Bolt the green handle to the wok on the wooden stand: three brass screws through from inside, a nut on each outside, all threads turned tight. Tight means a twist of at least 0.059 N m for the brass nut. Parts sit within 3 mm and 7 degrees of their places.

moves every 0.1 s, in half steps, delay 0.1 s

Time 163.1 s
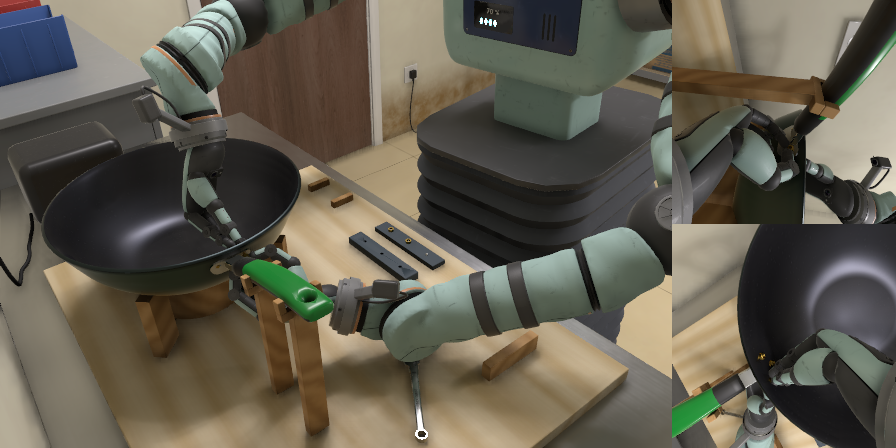C534 R465594387557547433451585518000t511538605i518541605m503542606e461559487 L468597383441433546581456539000t514469590i516453591m506464554e579588371

Lt501497498i500503499m500499500
Rt501501499i500499499 Lt500499499i500501499
Ri500498499 L503494502t500501500i500499500m500501501
Rt502502499
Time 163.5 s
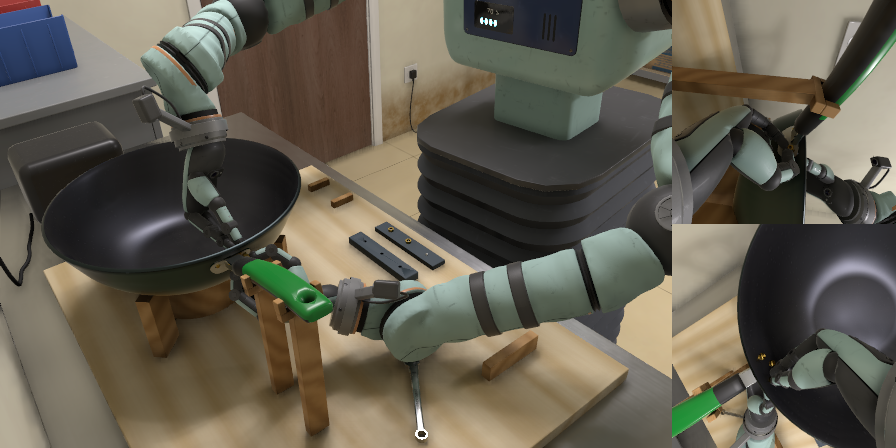C534 R465594387557547433451585518000t511537605i518543605m503543606e461559487 L468597384441433546581456539000t514470590i516453591m506463553e579588371

Rt502503499m501498499 L503494502501500498500t500502500i500498500m500501500
Ri500497499 L503494502521510483500t500503500i500497500
L503494502546522462500t500504500i499496500
Rt502504499 L505496504560524451500
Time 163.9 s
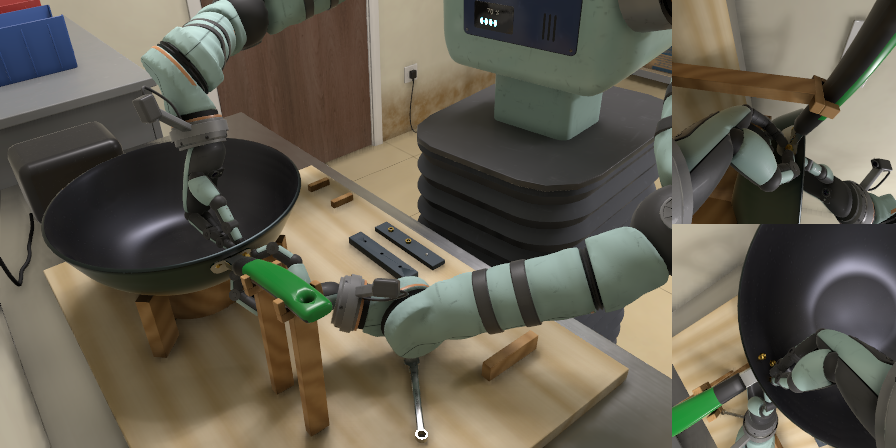C534 R465594387557547433451585518000t511537604i518542605m503543606e461559487 L468597384439433543579449533001t514471590i516451591m506464553e580587369

L505496504561524446500m500500504
L505494504558524444500i500499500m500500505
Rt502503499 L503492502555522441500m500500505
L502494501536514460500m499500505
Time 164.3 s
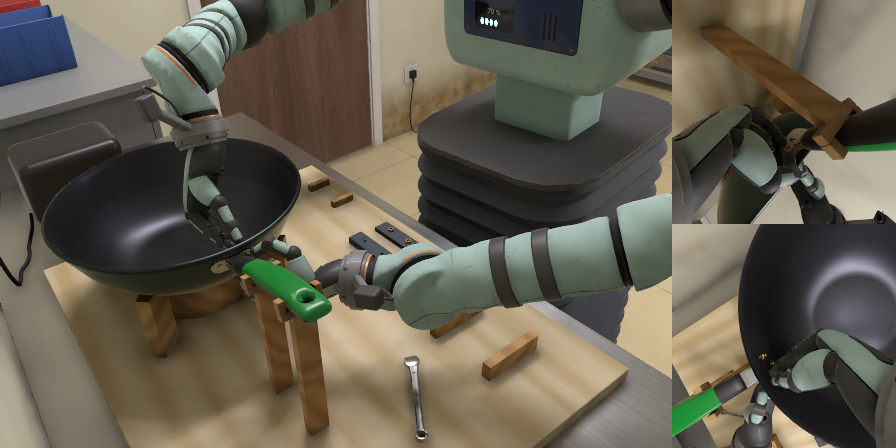C534 R465594387557547433451585518000t511537604i518542605m504543606e461559487 L468597384419448526549414482006t514474590i515448591m506464557e580564357

L501494498512506484500m499500504
hold
Rt502504499
Lm500499501
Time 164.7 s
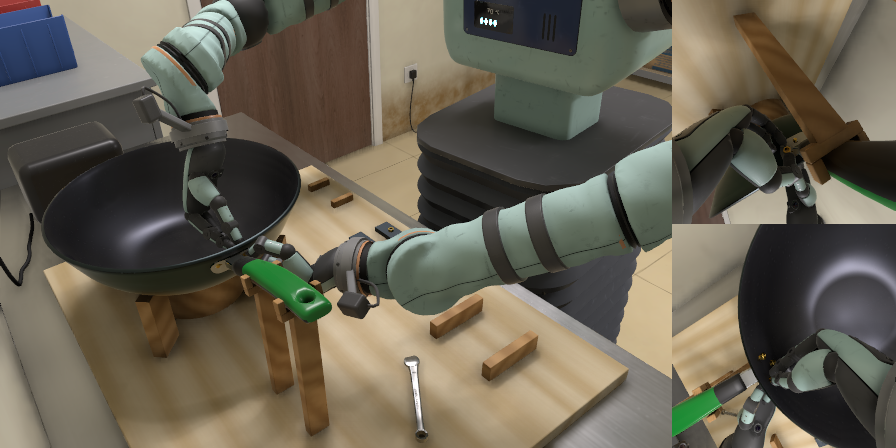C534 R465594387557547433451585518000t511537604i518542605m504543606e461559487 L468597383414456525536412471006t514474590i515448591m505464561e578558356

hold
L502498504
L503500502
hold
hold
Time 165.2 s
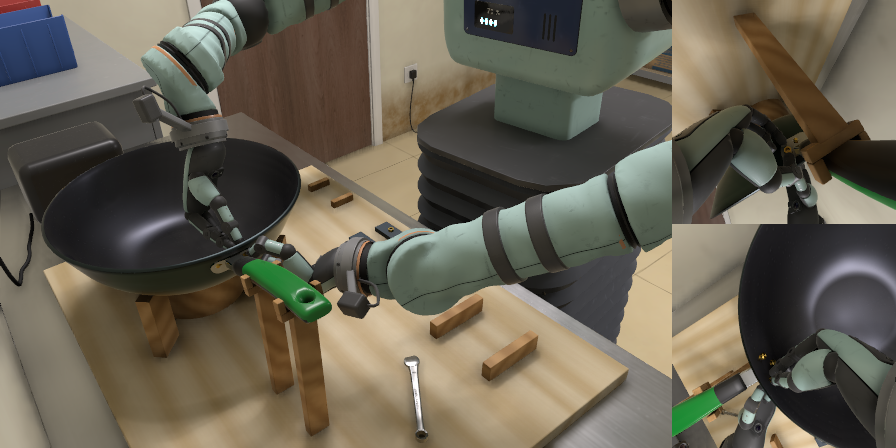C534 R465594387557547433451585518000t511537604i518542605m504543606e461559487 L468597383414456525536412471007t514474590i515448591m505463562e578559356

L500498503t500499500i500501500
Lt500495500i500504500
hold
Li500505500
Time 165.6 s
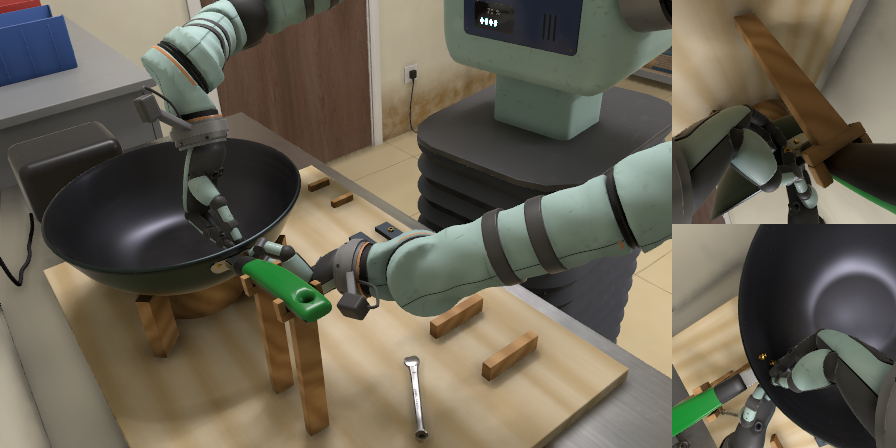C534 R465594387557547433451585518000t511537604i518542605m504543606e461559487 L468598383414456525537412471004t514472590i515449591m505463562e577559357

Lt500502500i500505500
Rt502503499 L502498504496498505500
L499498504477492527500i500505500
L499498502454484548500t501497499i501502499
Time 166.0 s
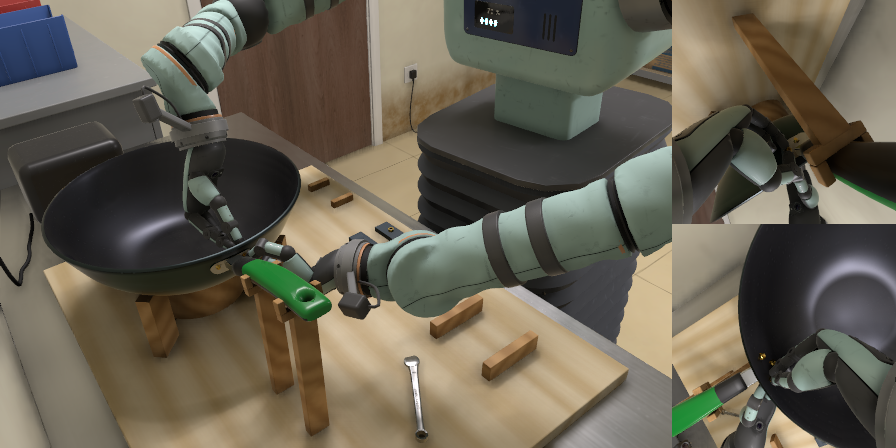C534 R465594387557547433451585518000t511537604i518542605m504543606e461559487 L467597384417451527545413478002t514473590i516454592m505463562e579565358

L502500497443476555500t501493497i501504497m500500498
Rt502504499 L502500497441474558500t501489496i501506495m500500497
L501500498437474555500t501491496
L501500498440474549500t502491496i502508495m500500497
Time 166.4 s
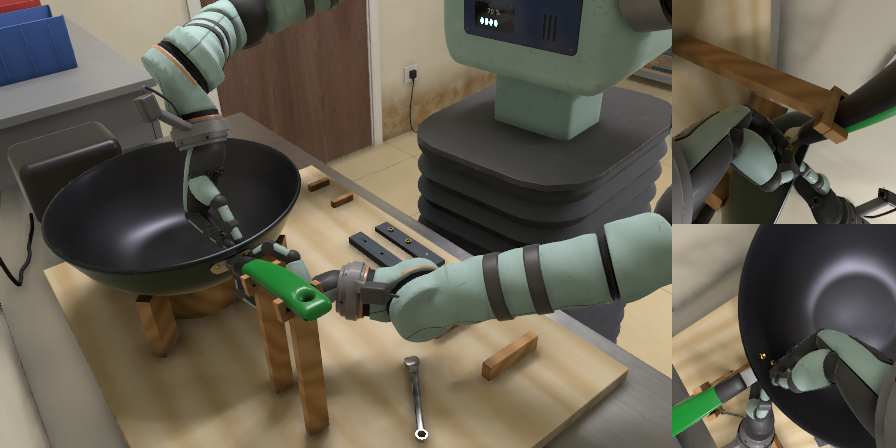C534 R465594387557547433451585518000t511537604i518542605m504543606e461559487 L468597384434435538574435518000t514470590i516455591m505463560e582581365

L502500497464482530500i502508496
Rt502503499m500498499 L504498498t501492496m500500497
Li499508496
Rt502505499i499495499m500496499
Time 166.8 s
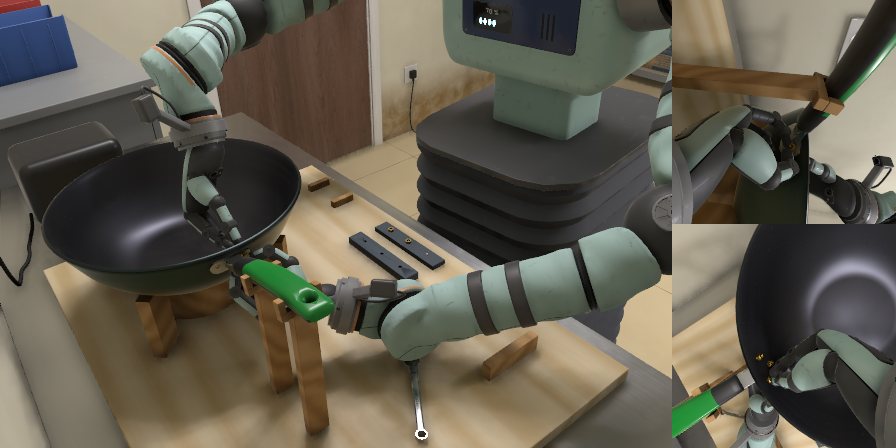C534 R465594387557547433451586517000t511537604i518542605m504542606e461559487 L467598384441434546581455538000t514466588i521458591m505463557e579588371

Rt502504499i499497499m500498499 L507496498499500502500t502494498m500500498
L507496498
Rt502501500i499500500m500500499 L507494498t502499500i496501498m500500501
Lt502506501i496494500m500500505
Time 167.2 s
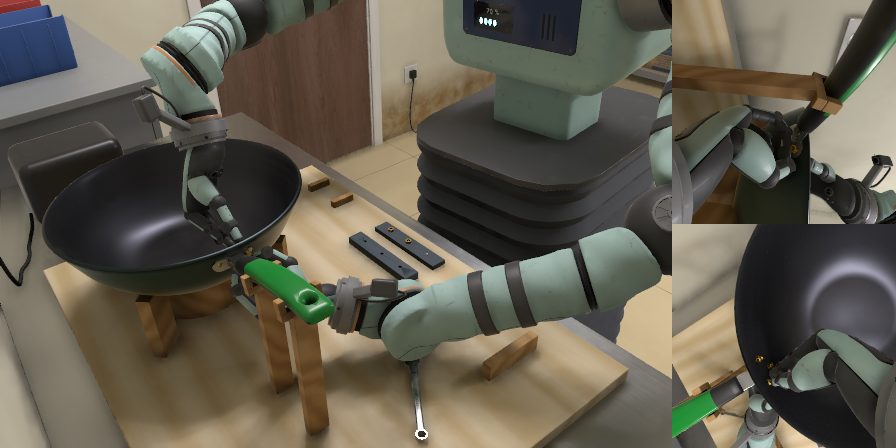C534 R465594387557547433451585518000t511536605i518541605m503542606e461559487 L467597384442434547581456539000t513464589i520459591m505463555e579588371

Rt502502499i501501500 Lt502509502i496489501m500501506
L506496499509504494500t501509502i497489501m500500505
L504494501532514474500t501508501i498493501m500500503
Rt501502499m500498499 L506494502553522457500t501505500i499498500
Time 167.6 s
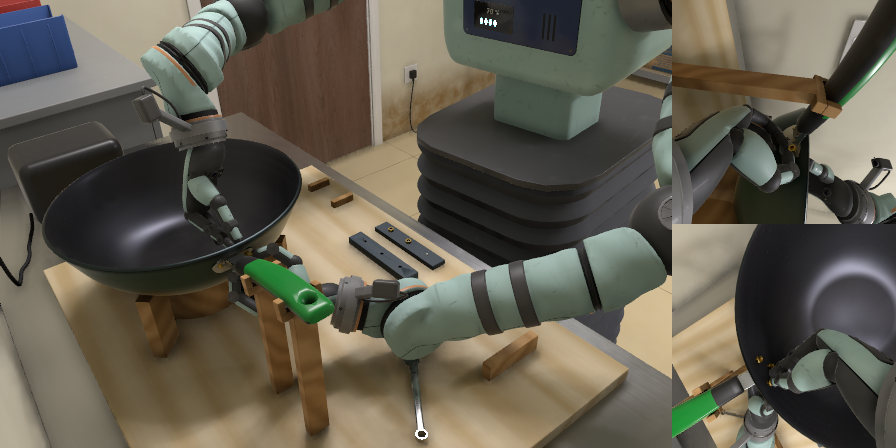C534 R465594387557547433451585518000t511536604i518541605m503543605e461559487 L468597384440433544580450533004t514472591i515448592m505464561e580588371

L505496504560526448500t501501500
L505494504560526445500t500499500
L505492504559524442500
L503492502550518448500
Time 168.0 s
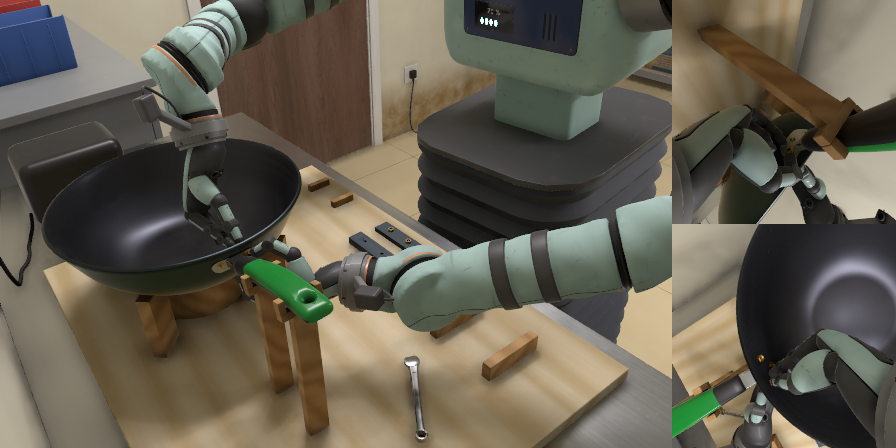C534 R465594387557547433451585518000t511536604i518541605m503542605e461559487 L468597384419447527550415483007t515475591i515447592m505464562e581568358

L503494500526510469500t500499500
L503496500507504490500
Rt501502499 L502496501
hold
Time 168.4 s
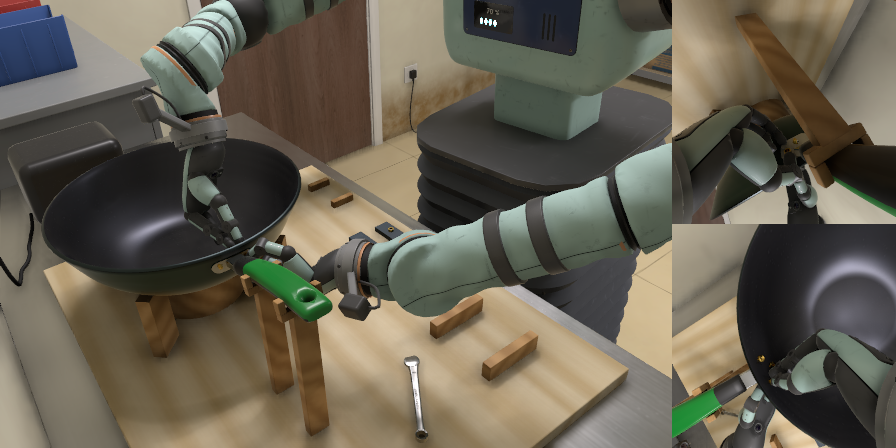C534 R465594387557547433451585518000t511536604i518541605m503542605e461559487 L468598383414456524537412470006t515474591i515447592m505464562e578559357

hold
Rt501502499
Rt501503499
Lt500496500i501504500
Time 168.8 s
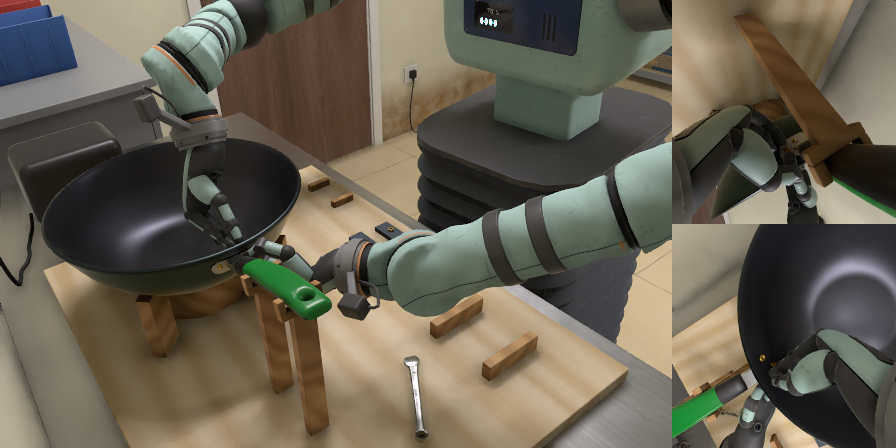C534 R465594387557547433451585518000t511536604i518541605m503542605e461559487 L468597383414456525537412470006t515474591i515447592m505464562e578559357

Li501505500
Rt501504499i500500499 L500498503
Lt500497500i500505500
Lt500502500i500505500
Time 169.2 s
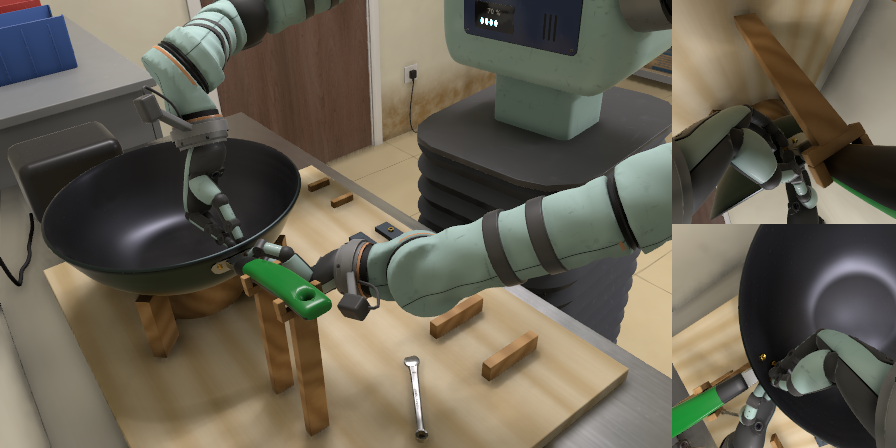C534 R465594387557547433451585518000t511535604i518540605m503542605e461559487 L468597383414456525537412470000t515471591i516452592m505464562e578559357

Rt502504499 Li500503500
Lt500499498i500502498
Lt500496498i500502498m500500498
Rt503505500i499500500 Lt501494498i501504498m500500497
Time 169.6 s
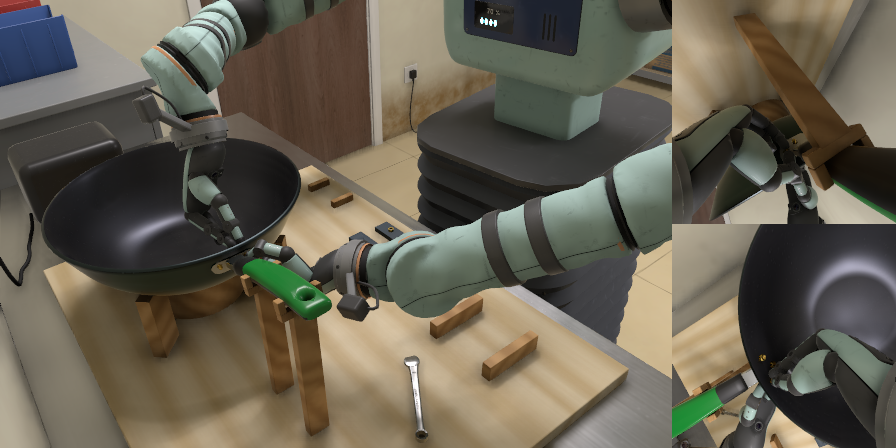C534 R465594387557547433451585518000t510536604i518540605m503541605e461559487 L468598383414456525537412470000t515472590i516454591m505464562e577559357

Li501505498
Rt503504500 Li501504498m500500497
Rt503502499i500501500m500499500 Lt500496498m500500497
L502496504490496510500
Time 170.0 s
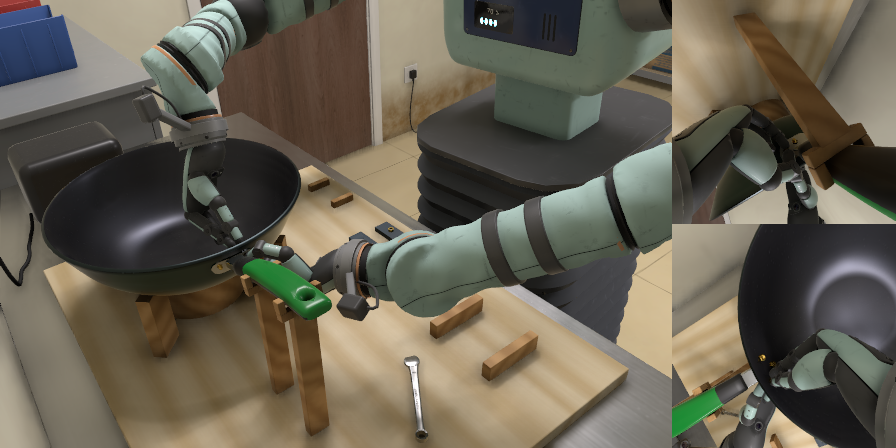C534 R465594387557547433451585518000t510536605i518541605m503543605e461559487 L468598384414456525537412470000t515471591i516454592m505464558e577559357

L500496503469488534500m500500497
Rt502507499i500495498m501495499 L502498501450482552500
Rt502509499 L501498498442476556500t500495498i501505498m500500498
Rt502510498 L501498498439474557500t500494497i501506497m500499498
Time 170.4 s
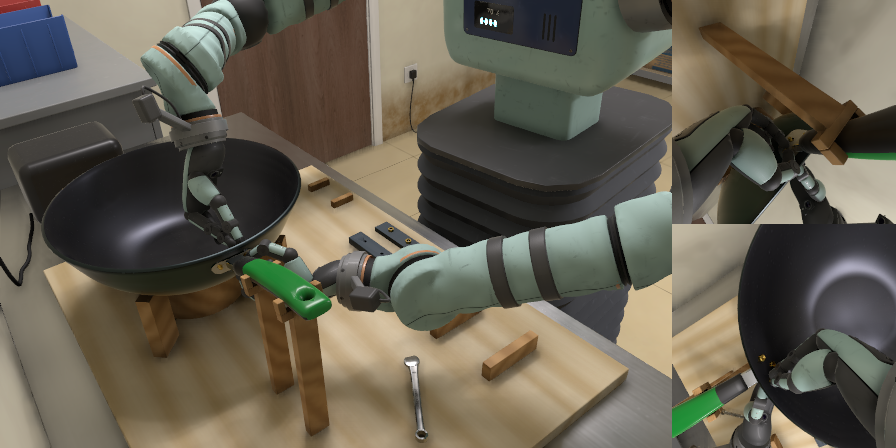C534 R465594387557547433451585518000t510536605i518538604m504541606e461559487 L467597384428439533565424504000t515470590i516454591m505463555e582579363

L500496500436474554500i501507497
Rt503510497 L502496501446476544500t501493496i501508496
L503496502472486524500t500493497i501507497
Lt499496498i500505498
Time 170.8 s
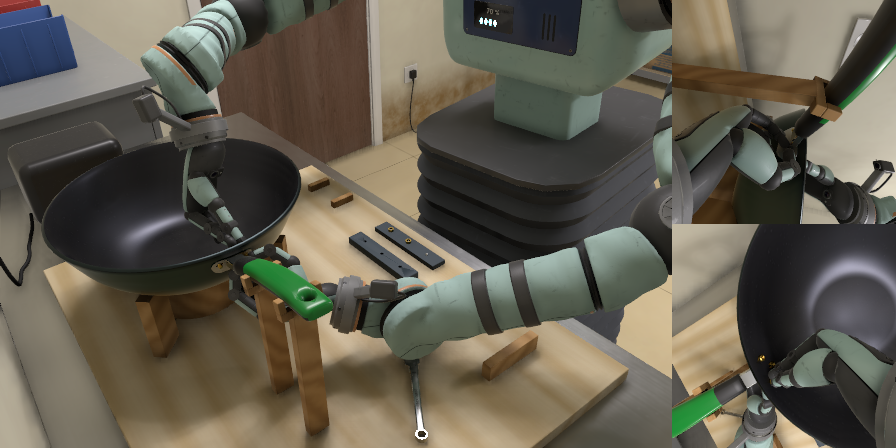C534 R465594387557547433451585518000t510536605i518538604m504541606e461559487 L467597384441434546581454537000t516470590i517454592m505463554e580588370

Lt498497498i499504498m500500502
hold
L503496502m500501503
Lt500498499i501502499m500500501
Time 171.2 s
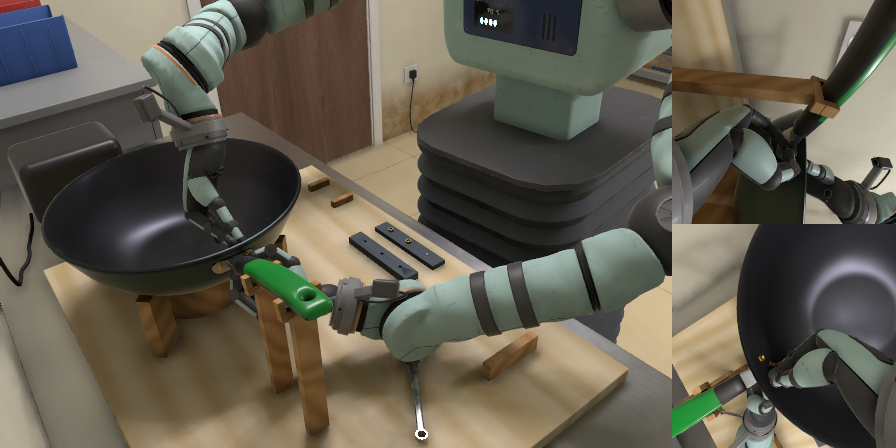C534 R465594387557547433451585518000t510536605i518538604m504541606e461559487 L468597384441434546581455539000t515470591i516454592m505463555e579588371

L505496504t501500500i501500500m500500498
L505494504t500501500i500499500m500500498
Lt500502500i500499500m500500498
L503494502514506491500t500503500i500498500
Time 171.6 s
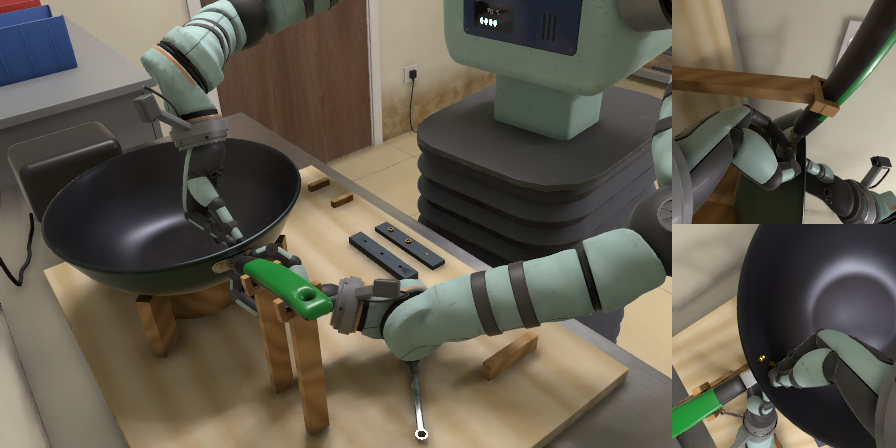C534 R465594387557547433451585518000t510536605i518538604m504541606e461559487 L468597384441434546581455538000t516470591i516452592m505463554e580588371

Rm500496498 L503496502540518470500t500503500i500497500
L505496504556524453500t500503500i500496500
Rt503500500i499503501m500501499 L506494502560524445500m500500502
L503494502560524445500t499501500i499498500m500500505
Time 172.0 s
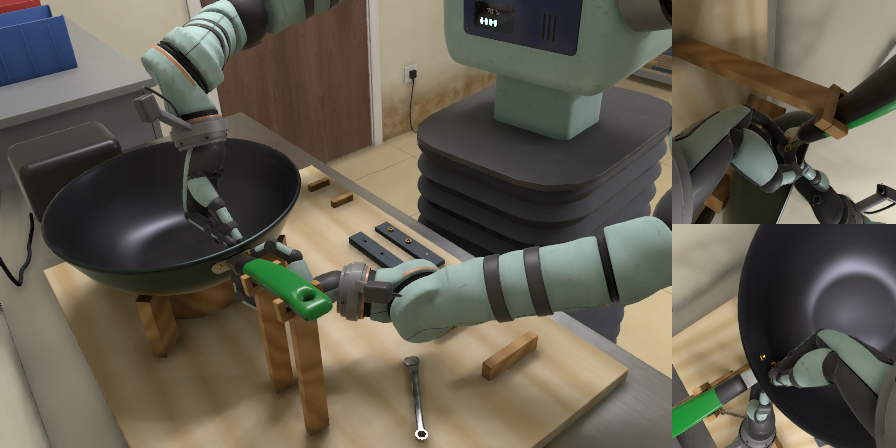C534 R465594387557547433451585518000t510538605i518539604m504541606e461559487 L468597384430437534569428509005t516474591i516449592m505463554e582583366

L502494504558524444500m500501506
L503494500544518453500m500500505
L504494498518508476500m500500504
Rt502501499 L502494501
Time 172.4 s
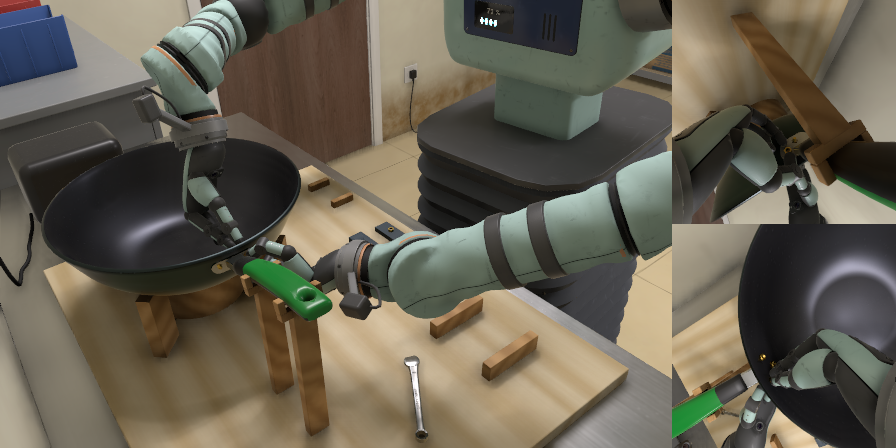C534 R465594387557547433451585518000t510536605i517542605m504543606e461559487 L468597383414456524537412470006t515474591i515448592m505463560e578559357

hold
Lm500500501
Rt502502500i500499500 L503498502500500500500t500495500i501505500
Rt502503499m500498499
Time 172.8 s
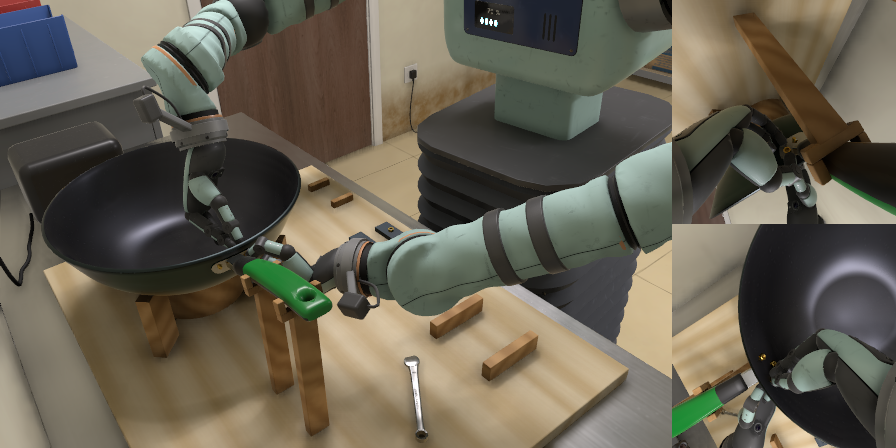C534 R465594387557547433451585518000t511536604i517541605m504543606e461559487 L468597383414456525537412470006t515474591i515448592m505463562e578559357

L500498503i500505500
Rt502502499 L500498503t500497500i500505500
Rt503503499 Lt500502500i500505500
Rt503504499i500498499 Lt500500498i500502498
